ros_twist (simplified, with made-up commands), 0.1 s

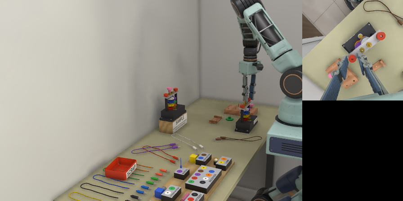R 312 -385 809, 1 0 -100, 43 90 0, 30. Base. Camera -141 1310 1358, 49 -82 -31, -86 -50 -5

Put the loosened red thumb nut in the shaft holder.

twist: {linear: {x: 0.000, y: 0.003, z: 0.003}, angular: {x: 0.00, y: -0.01, z: -2.07}}
gripper: {position: 0.025}
cmd_vel: {linear: {x: 0.000, y: 0.000}, angular: {z: 0.00}}
